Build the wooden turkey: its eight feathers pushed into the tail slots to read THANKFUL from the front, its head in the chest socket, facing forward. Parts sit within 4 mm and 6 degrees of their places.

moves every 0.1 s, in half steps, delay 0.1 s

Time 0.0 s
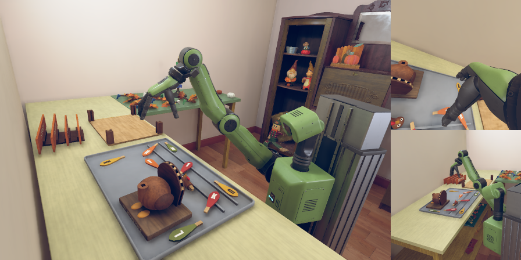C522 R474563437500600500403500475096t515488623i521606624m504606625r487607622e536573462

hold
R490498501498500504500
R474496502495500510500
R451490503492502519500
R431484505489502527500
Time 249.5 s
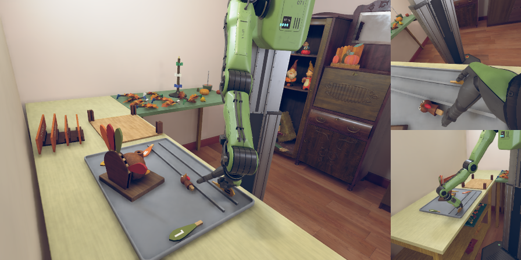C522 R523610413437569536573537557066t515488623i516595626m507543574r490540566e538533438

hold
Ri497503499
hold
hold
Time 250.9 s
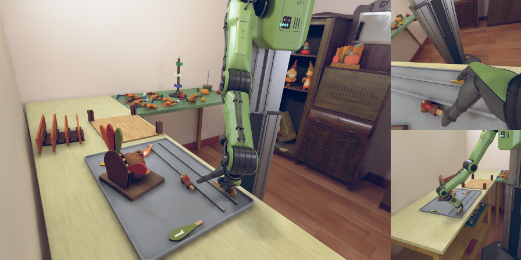C522 R523611413437569536573537557069t515488623i515599626m507543574r490540566e538533438

hold
hold
hold
hold
hold
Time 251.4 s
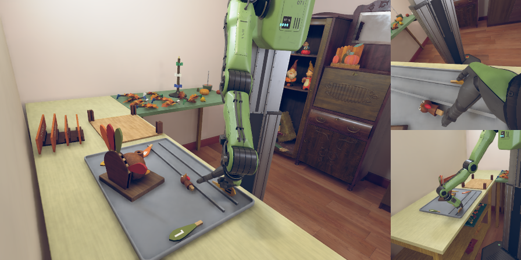C522 R523611413437569536573537557068t515488623i515598626m507543574r490540566e538533438

hold
hold
hold
hold
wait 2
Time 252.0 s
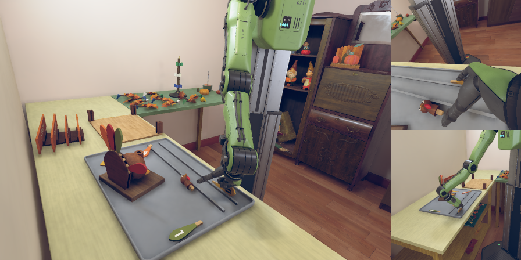C522 R523611413437569536573537557068t515488623i515598626m507543574r490540566e538533438

Ri497501499
hold
hold
Ri498500500
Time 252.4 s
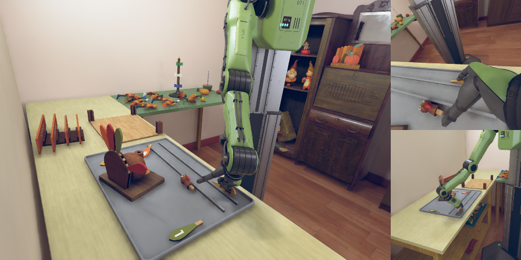C522 R523611413437569536573537557068t515488623i515599625m507543574r490540566e538533438

Ri498499500
Ri498498500
Ri498498500
hold
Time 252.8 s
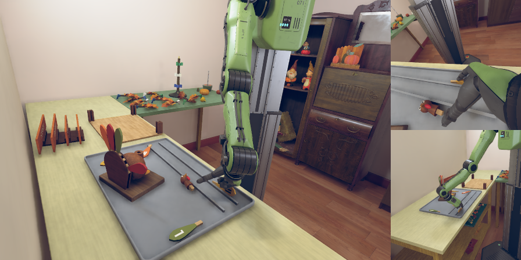C522 R523611413437569536573537557068t515488623i515597625m507543574r490540566e538533438

Ri498498500
hold
Ri498498501
Ri498500500
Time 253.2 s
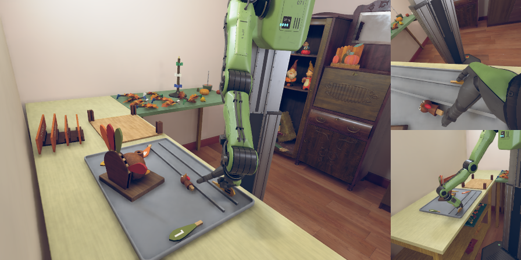C522 R523611413437569536573537557066t515488623i515594626m507543574r490540566e538533438

Ri498500500
Ri498502499
hold
Ri498503499
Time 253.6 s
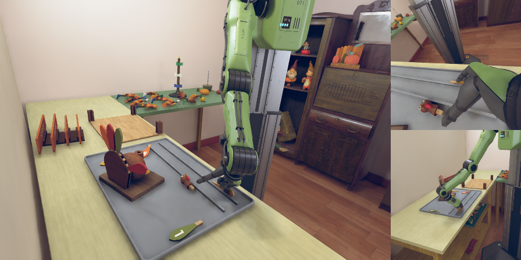C522 R523611413437569536573537557065t515488623i515593626m507543574r490540566e538533438

Ri498503499
Ri498503499
hold
hold
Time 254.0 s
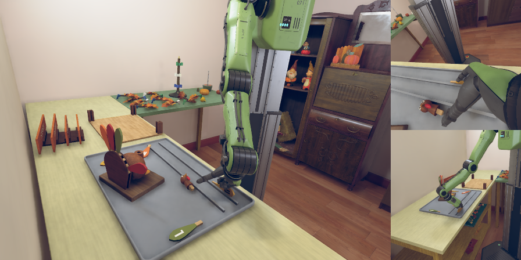C522 R523611413437569536573537557066t515488623i515594626m507543574r490540566e538533438

Ri499502500
hold
hold
Ri498503499
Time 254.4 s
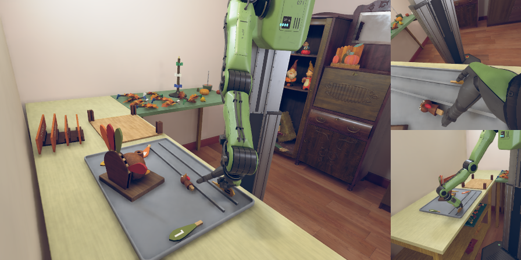C522 R523611413437569536573537557066t515488623i516594626m507543574r490540566e538533438

hold
Ri498504499
hold
hold
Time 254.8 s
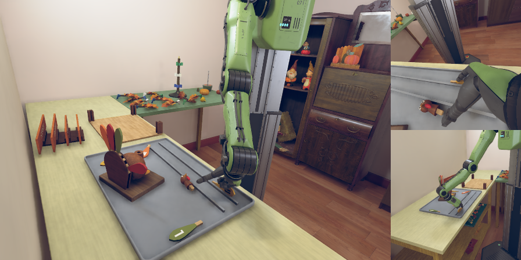C522 R523611413437569536573537557067t515488623i516597626m507543574r490540566e538533438

hold
hold
hold
hold
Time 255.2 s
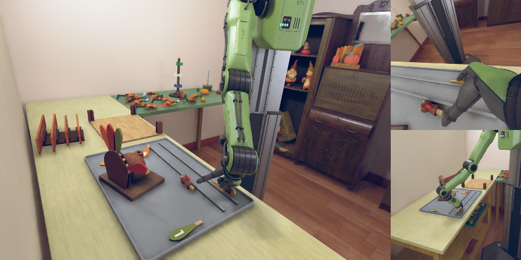C522 R523611413437569536573537557068t515488623i516598626m507543574r490540566e538533438

hold
hold
hold
hold
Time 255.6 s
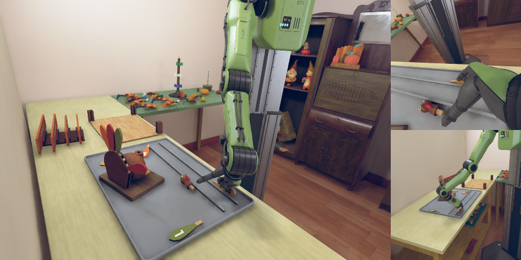C522 R523611413437569536573537557068t515488623i516598626m507543574r490540566e538533438

hold
hold
hold
hold
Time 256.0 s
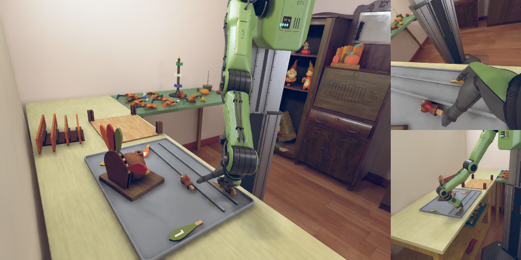C522 R523611413437569536573537557068t515488623i516598626m507543574r490540566e538533438

hold
hold
Ri497501499
hold
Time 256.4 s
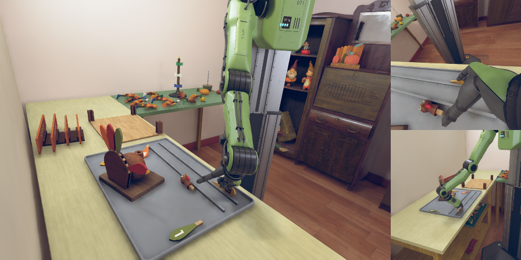C522 R523611413437569536573537557068t515488623i516598626m507543574r490540566e538533438

hold
hold
Ri498500500
hold
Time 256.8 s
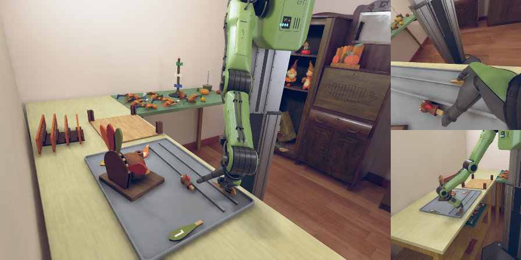C522 R523611413437569536573537557068t515488623i515598625m507543574r490540566e538533438

Ri498499500
Ri498499500
Ri498499500
Ri498499500
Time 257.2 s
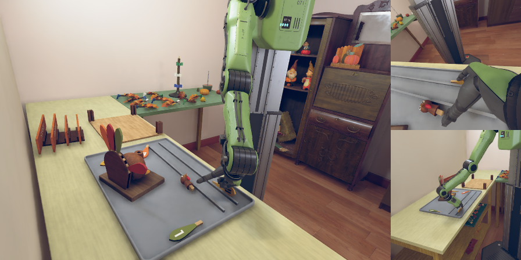C522 R523611413437569536573537557068t515488623i515597626m507543574r490540566e538533438

hold
hold
hold
hold
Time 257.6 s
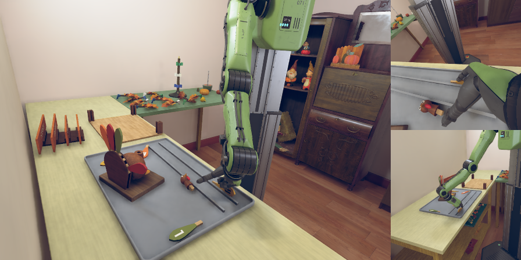C522 R523611413437569536573537557067t515488623i515596626m507543574r490540566e538533438

hold
hold
R497502500
R496502498
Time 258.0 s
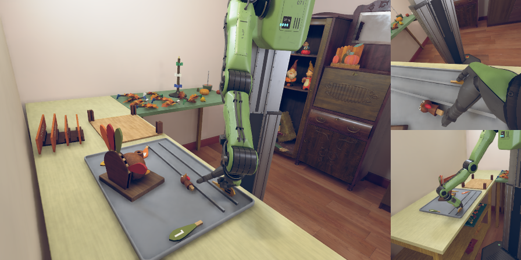C522 R523611413437569536573537557067t515488623i515596626m507543574r490540566e538533438

R493502498
R492502496500500500500
R492500496
R493500498i499500500
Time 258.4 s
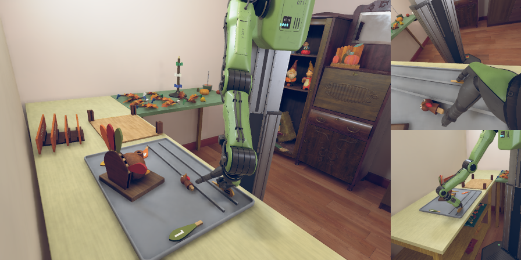C522 R522610412437569536573537558067t515488623i515597626m507543574r490540566e537532437

R493500498
hold
R496500498
R496500498
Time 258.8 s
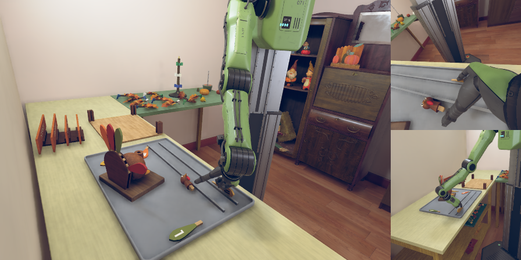C522 R521610412437569536573537558068t515488623i515599625m507543574r490540566e537531436

R496498498
R496496498i499496501
R497494500
R501490502i500504499
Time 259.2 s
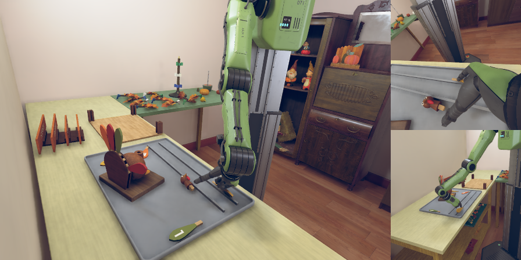C522 R520609411437569535573537558067t515488623i514596626m507543574r490540566e537532437

R508488501i501509498
R513488500i501509498
hold
R503498500
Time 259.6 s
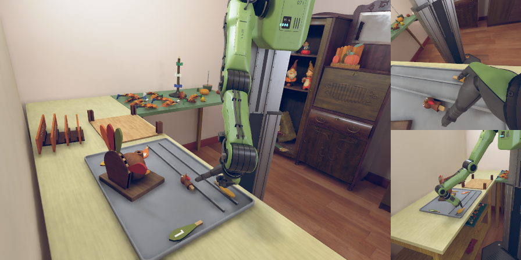C522 R522607411436569535573538557071t515488623i515605624m507543574r490540566e537533439

hold
hold
R509502498500502500500t500503501i500498501
R519502496503504500500t500505501i500496501
R524502495502502499500t500508502i500497501
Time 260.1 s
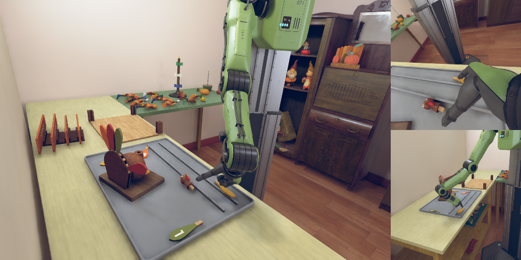C522 R522607411437568536573538557071t515488623i515605624m507543574r490540566e538533439

R522502493499500498500t500513502i500492502m500500498r500500498
R520504497496500498500t500502501i500496501m499500500r500500501
R520504497496500498500t500503501i500493502m500500499r500500499
R522504499t500497499i500500499m500500501r500500501
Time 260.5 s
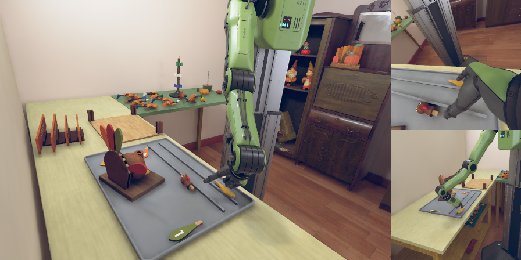C522 R528608410438569536574537556058t515497626i515597626m506543573r490540566e541532437

R522502496498498497500t500502500i500498500m500501500r500500499
R520504497t500498499i500503499m500500501r500500501
R517506500496500498500t500505499i500500498
R516506498t500501499i500498498
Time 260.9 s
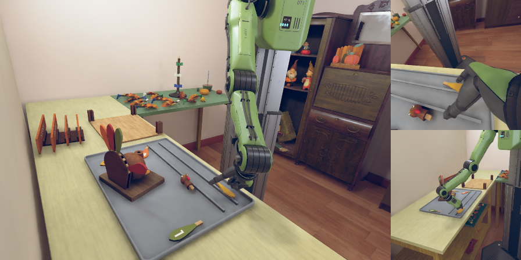C522 R532609409438571535574537556055t515498625i515592627m506544574r490540565e542532437

R516506498499500498500t500505499i500496498
R515506496t500504500
R513508498499500498500t500505500i500495500
R512510499t500505500i500494500
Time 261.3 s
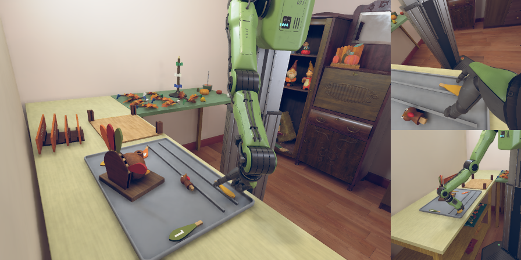C522 R535610409439572534574537556048t515504624i515590625m506543574r490540566e544531436

R510510500499500498500t500505500i500494500
R509510498t500505500i500495500
R508512501499500498500t500504500i500495500
R507514502t500504500i500496500
